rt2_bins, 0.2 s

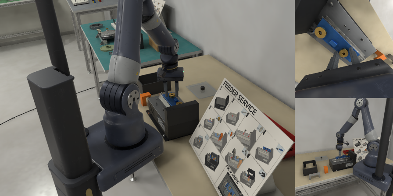R 392 91 975, 0 0 -100, -62 78 0, 35. Base. Camera -449 -792 1629, 54 69 -48, 75 -66 -10

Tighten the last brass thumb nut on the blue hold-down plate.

0 128 128 128 128 128 217 175 128 128 128
